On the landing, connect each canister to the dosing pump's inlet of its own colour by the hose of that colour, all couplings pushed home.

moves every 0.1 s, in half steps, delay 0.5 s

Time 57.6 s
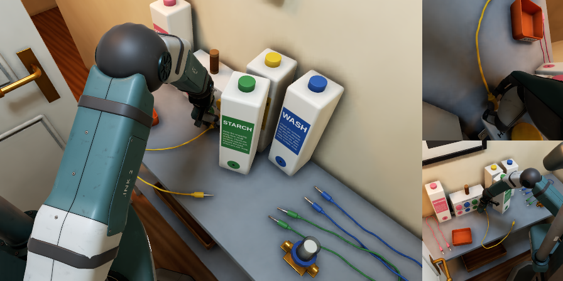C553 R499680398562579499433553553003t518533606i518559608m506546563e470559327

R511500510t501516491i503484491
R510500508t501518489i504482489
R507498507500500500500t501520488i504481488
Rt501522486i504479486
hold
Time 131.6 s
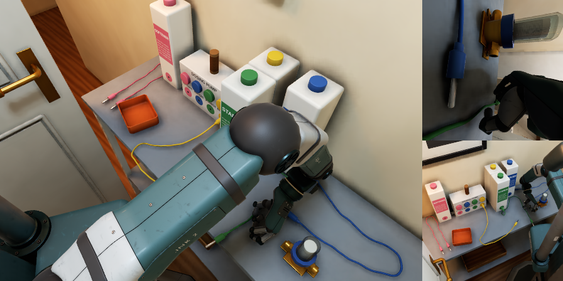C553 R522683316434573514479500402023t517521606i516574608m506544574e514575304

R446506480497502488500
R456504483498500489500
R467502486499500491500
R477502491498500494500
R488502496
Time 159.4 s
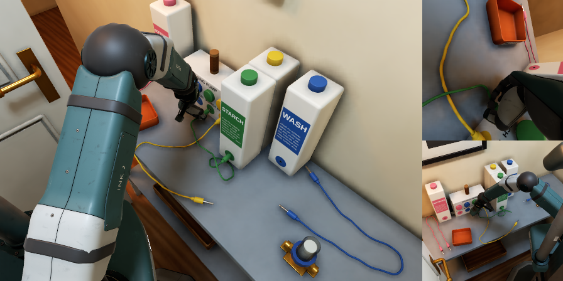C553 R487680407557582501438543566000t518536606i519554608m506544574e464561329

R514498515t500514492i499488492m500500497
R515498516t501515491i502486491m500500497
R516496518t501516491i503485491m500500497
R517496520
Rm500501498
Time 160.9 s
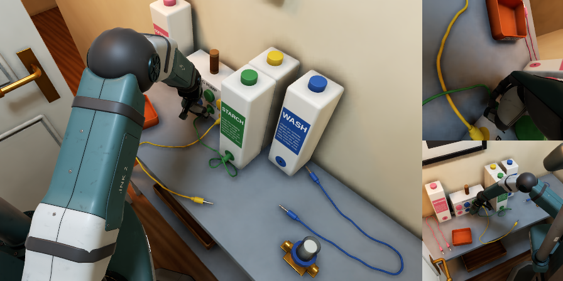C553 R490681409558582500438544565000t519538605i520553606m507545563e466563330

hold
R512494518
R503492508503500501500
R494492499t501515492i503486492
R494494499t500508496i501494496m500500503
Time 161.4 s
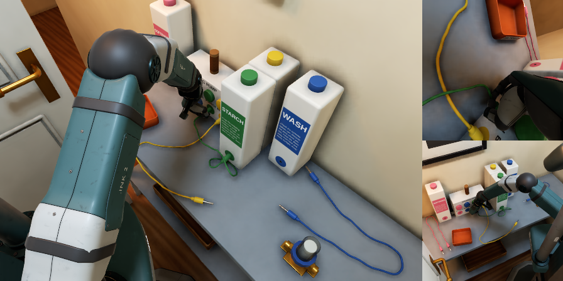C553 R490681409558581500438544565000t519538605i520552606m507545563e466564331

R496494500t499496500i499507500m500500506
Rt499488501i498515501m500499509
R497496502t499486502i498516501m500499505
Ri498512501m500500502
Rt499496500i499504500m500500503
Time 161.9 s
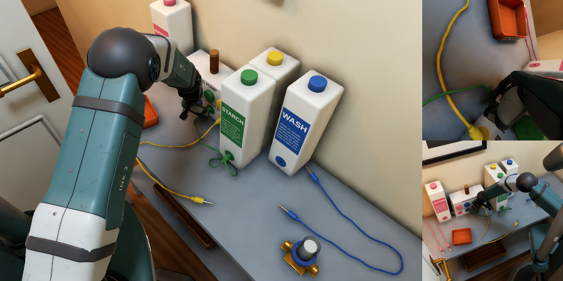C553 R490681409558581502437544565000t519538605i519553607m507545563e466562330

R499500498
Ri500499500
Ri500499500
hold
hold
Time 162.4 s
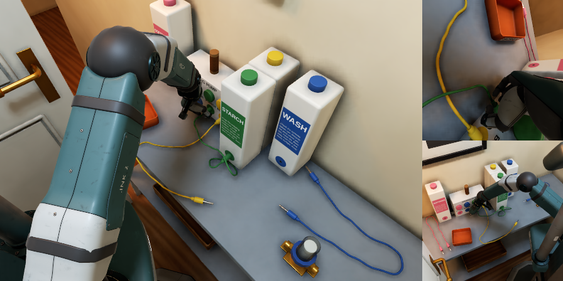C553 R489680409558582501438543565015t517526607i517569608m507544571e465562330

R494484494500498500500
R487468487
R478450474502494499500
R476444456502490496500
R492456424506486491500
R512474393510482486500
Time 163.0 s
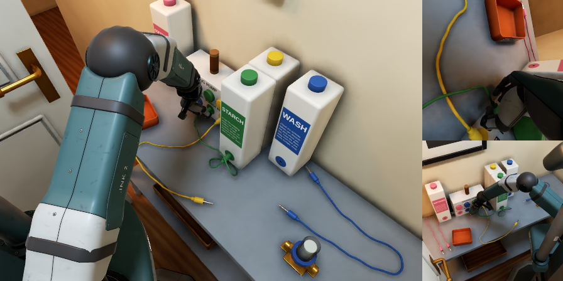C553 R489680409558582501438543565016t517525606i517569608m507544574e465562330

R527480373512484482500
R537478369512488482500
R545480381508492483500
R548482398506494484500
R545486419505498485500
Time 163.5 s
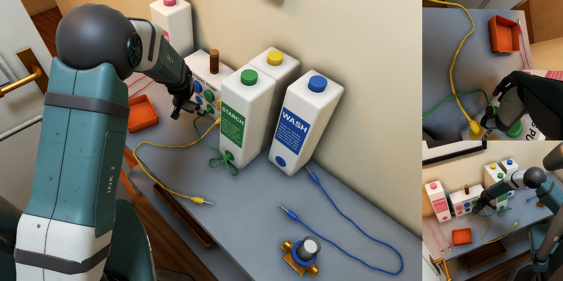C553 R485669399560579508434544561016t517525606i517569608m507544574e462549321

R539490432504500488500
R531492449502500492500
R524494463500500493500
R516496480
hold
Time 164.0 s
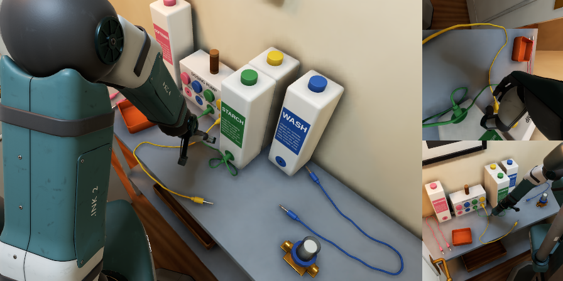C553 R492663371569569522434547559016t517525606i517569608m507544574e464534304

hold
hold
hold
hold
hold
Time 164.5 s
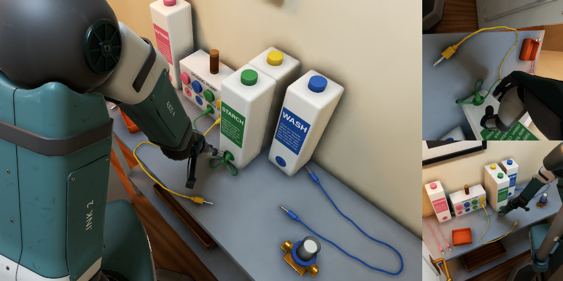C553 R500661357575562524438551560016t517525606i517569608m507544574e466530297

R504516507494506506500
R509532513489512512500
R512542518484514515500
R513544520484514515500
R515544519489512512500
R518544517494508506500
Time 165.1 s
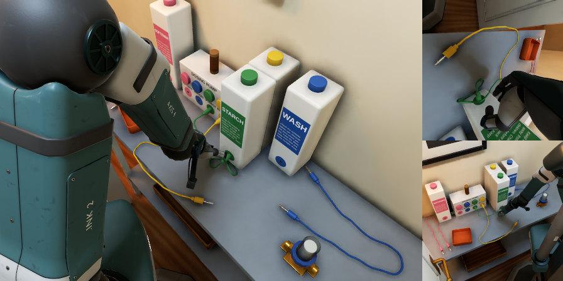C553 R501661357575562524438552560016t517525606i517569608m507544574e466530297

R518540512498504501500
R515534509500504500500
R512524507
R509516506
R505510504
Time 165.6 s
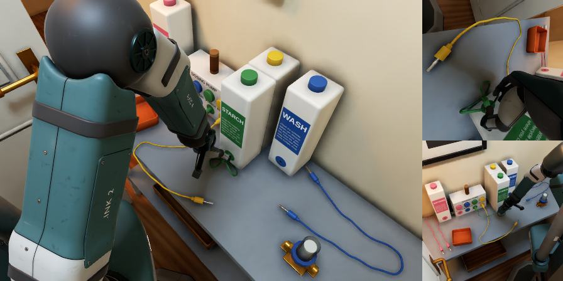C553 R504673361569572507440551561016t517525606i517569608m507544574e471538307

Rt501501501
hold
Rm499500501
hold
hold
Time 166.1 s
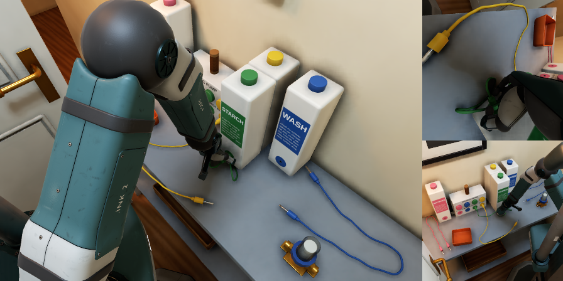C553 R508680363569573505441552562016t516525606i517569608m507544574e475544313

Rt501505500i501495500
hold
Ri501495500
Rt499499500i500495500
Ri500495500
Ri500495500
Rt500499500i500495500
Rt501504499i501497499m501500500
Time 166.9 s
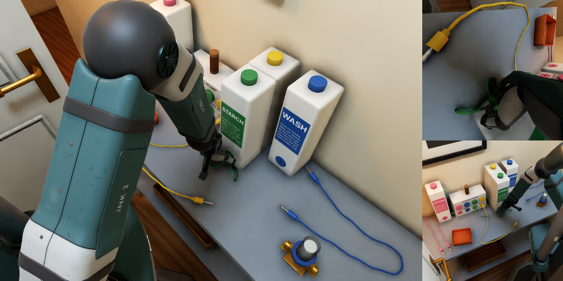C553 R508680363569573505441551562012t517527607i518565608m506543574e475545313

Rt502512495i502490494m501500498
R500500500t502521491i504483489m500500497
Rt503525487i505478485m500500497
Ri505478485m500500497
Rt502524487m500500497
Rt502524486i505477483m500500497
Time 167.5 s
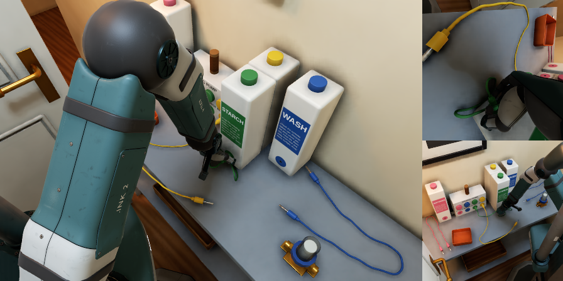C553 R508680364569573505441552562011t517526607i518560609m506543574e475545313

Ri505476483m500500497
Rm500500497
Rt502524485m500500497
Rt502524484i505475482m500500497
Rm500500497
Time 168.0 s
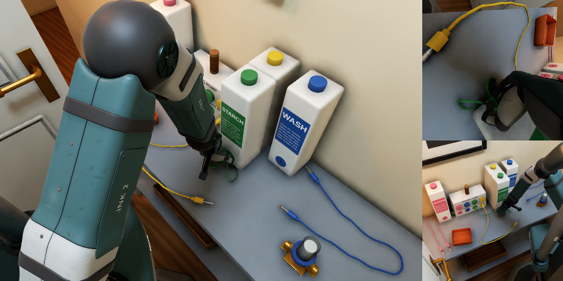C553 R508680363569573505441552562004t519532606i518558608m507543570e475545313

Rm500501498
R501496502t502525483i505475481
R500496500m500501499
R497494499
R495494496
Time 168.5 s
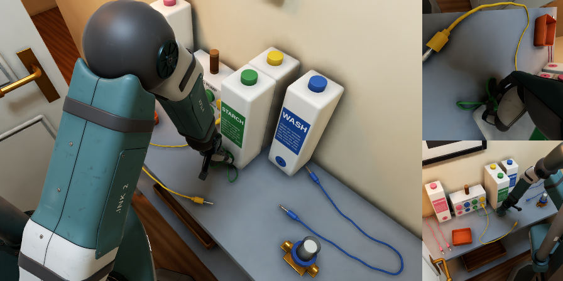C553 R508680363569573505441551562003t519532607i519558609m506544565e475545313

R492494491i506474480
R487494487501500502500
R482494483t502525482i506473479
R478494481501500502500
R477496479i507473478
R476496477501500502500
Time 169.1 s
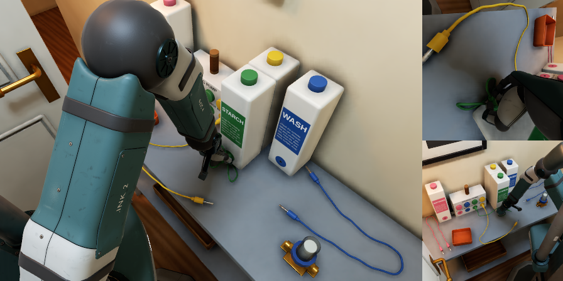C553 R507680363568573505441551562003t519533608i519558610m506545563e475544313

R472496475501500502500
R468496473
R466496470501500502500
R468496468501500502500t502526482
R469496470501500502500
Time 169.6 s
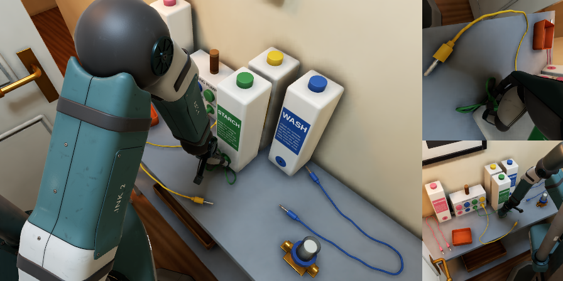C553 R505679361568573505441551563003t519533608i518559611m506545563e474543312

R472496475
R478496481501500502500
R484496486
R490500492i507472477
hold
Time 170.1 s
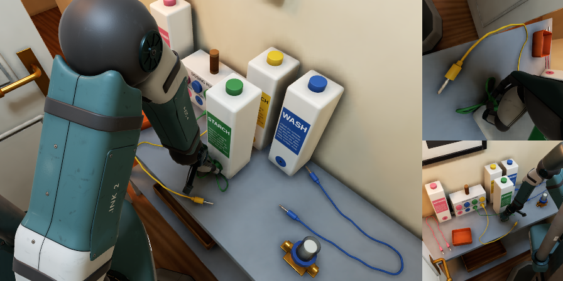C553 R498679354567574506440549563003t519533608i518559611m506545563e471541310

hold
R495500496
hold
hold
R497500499t502523485i506475480m500500501
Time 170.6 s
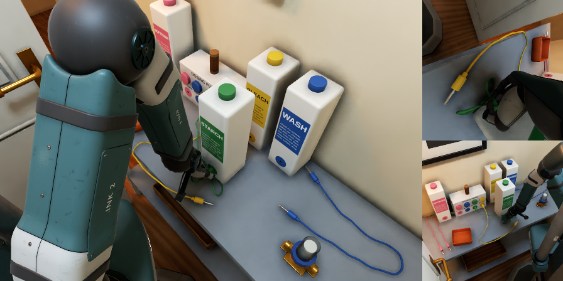C553 R494680350566574507440548564003t519533607i518559611m506545563e470540310

R500500500t500512492i503488489m500499505
R500498500t499498499i500504496m500499509
Rt498492500i499510497m500501508
Rt498491500i499510498m500500503
Rt498491500i499508499m500500502
Rt500496500i500502500m500499503
Rt500500499
hold
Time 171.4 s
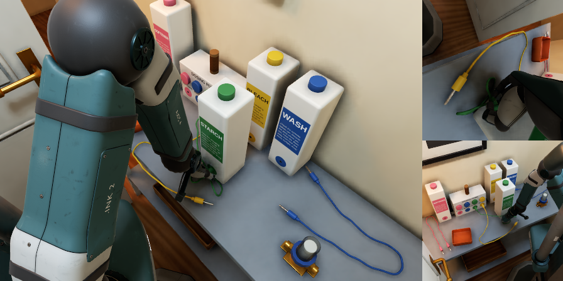C553 R494680350566575507440548564004t519533607i518560609m506544567e470540310

R495490496t500502500i500499500
R487476491500498500500t500498500i499503500
R481458481499502503500t499488505i498514507
R477446472499508506500t498483512i498517512
R484448465497522514500
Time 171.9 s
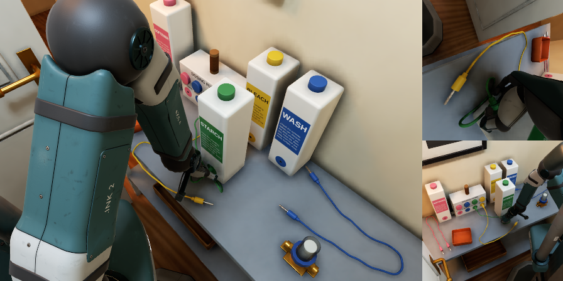C553 R494679350566575507440548564018t517523607i517570608m506543574e470540310

R498460461496538519500t498492507
R515478457495550522500t498498502
R529490453495556522500t499500501
R542500447498558518500t501500500
R553504442500560514500
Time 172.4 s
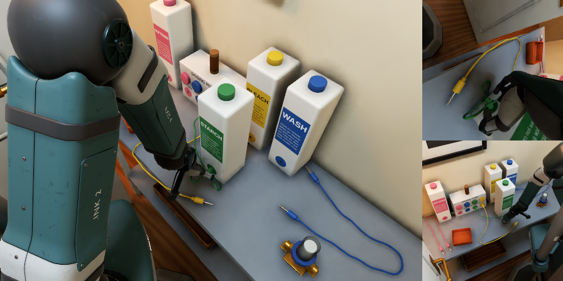C553 R491673348565576506440547564027t516518609i516577612m506543574e466533302

R559508443503560512500
R562508448507560510500
R563508464512558507500
R563508483516558506500
R560506511524556504500
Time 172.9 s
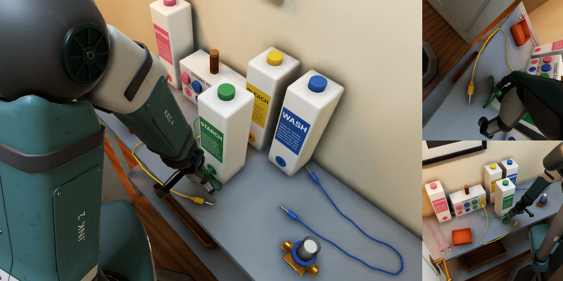C553 R492666336549585480462541583042t514508619i515586620m506543574e467528291

R554504536533552500500
R546500546538546497500
R541496545541544497500
R534492538546542497500
R528490529548540497500
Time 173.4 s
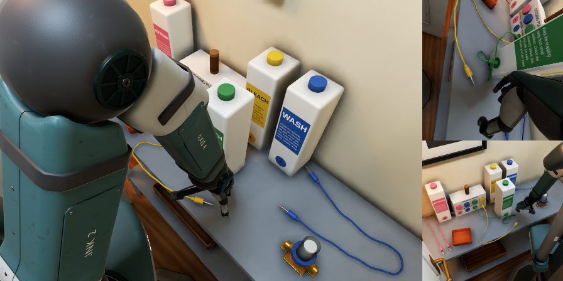C553 R507669323522592467512531594042t515507618i515586620m506543574e475529288

R521490522547534498500
R514492517544530498500
R506496520540522500500
R499502524536516501500
R489510531529508500500
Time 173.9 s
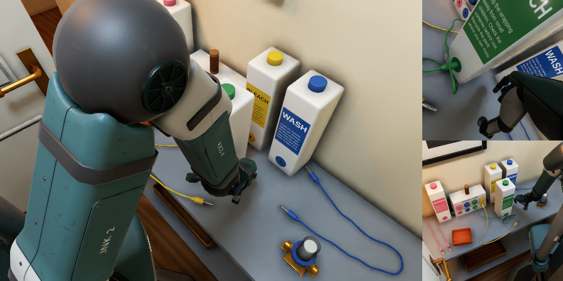C553 R518669335512599493553500585042t515507618i515586620m506544574e481533292

R478516536522500500500
R476516532513496501500
R479512523506496501500
R487508513503496501500
hold
